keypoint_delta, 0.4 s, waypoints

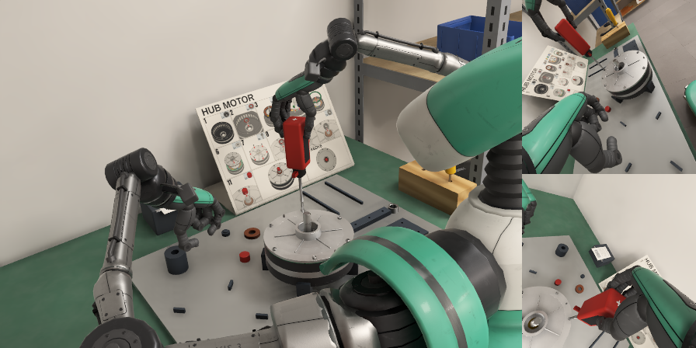R 29 437 1010, 2 100 6, -89 -1 46, 36, tips 15 21 124, 21 71 126, 4 72 125, -13 68 120, -28 83 110. L -159 551 801, 1 100 0, -62 0 -79, 16, tips 17 -25 106, 17 -69 108, 6 -44 74, -10 -40 66, -21 -39 60. Base. Camera 742, -4 46 88, 100 9 0

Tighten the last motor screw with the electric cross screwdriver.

R501508500489500507515500493t503542483i499477493m500488496r502493498l500500500 L499500503499500493505500500t500500500i500500500m500500500r500501499l500500500 B500500500
